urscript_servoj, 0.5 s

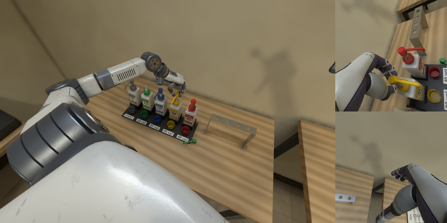R joints 104 18 -75 82 -113 94 -120, 623 -27 574, 0 0 -100, 100 0 0, 96, tips 15 -12 123, 21 106 124, 4 106 125, -13 107 122, -28 104 102. L joints 12 63 -14 99 81 -56 -25, 517 386 236, 2 -5 -100, -82 56 -5, 14, tips 15 -32 124, 25 -62 125, 5 -61 125, -10 -43 56, -22 -41 52. Torso joints 849. Base. Head 44 52. Camera 103 51 773, 44 43 -79, 69 -72 0
servoj([1.8120, 0.3085, -1.3106, 1.4264, -1.9708, 1.6369, -2.0877]) # right
rq_move(0) # right
set_thumb([0.015, -0.012, 0.123]) # right
set_index([0.021, 0.106, 0.124]) # right
set_middle([0.004, 0.106, 0.125]) # right
set_ring([-0.013, 0.107, 0.122]) # right
set_little([-0.028, 0.104, 0.102]) # right
servoj([0.2056, 1.1053, -0.2510, 1.7197, 1.4088, -0.9828, -0.4286]) # left
rq_move(217) # left
set_thumb([0.015, -0.032, 0.124]) # left
set_index([0.025, -0.062, 0.125]) # left
set_middle([0.005, -0.061, 0.125]) # left
set_ring([-0.010, -0.043, 0.056]) # left
set_little([-0.022, -0.041, 0.052]) # left
set_torso([0.849])
set_base([0.000, 0.000, 0.0000])
set_head([0.7665, 0.9113])

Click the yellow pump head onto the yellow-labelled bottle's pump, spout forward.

servoj([1.8116, 0.2993, -1.3129, 1.4094, -1.9720, 1.6331, -2.0949]) # right
servoj([0.2005, 1.0745, -0.2713, 1.6796, 1.3973, -0.9641, -0.4643]) # left
rq_move(255) # left
set_thumb([0.019, -0.065, 0.109]) # left
set_index([0.021, -0.045, 0.118]) # left
set_middle([0.005, -0.046, 0.118]) # left
set_little([-0.021, -0.041, 0.052]) # left
set_base([0.000, 0.000, 0.0001])
